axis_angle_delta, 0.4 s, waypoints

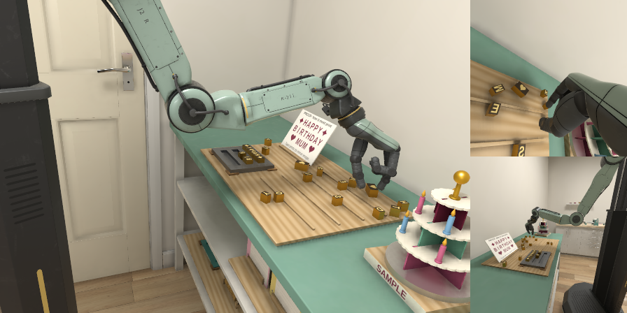R 576 -379 80, -16 -17 -97, 65 -76 3, 15, tips 20 33 148, 20 80 150, 8 53 90, -13 48 80. Base. Camera -246 -674 452, 68 63 -38, 70 -71 6

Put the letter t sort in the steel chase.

position: 0.9 -6.5 -1.4; rotation: -0.09 0.10 -0.99 18.0; gripper: 1.5; thumb: 0.0 0.0 0.0; index: 0.0 0.0 0.0; middle: 0.0 0.0 0.0; ring: 0.0 0.0 0.0
base: 0.0 0.0 0.0
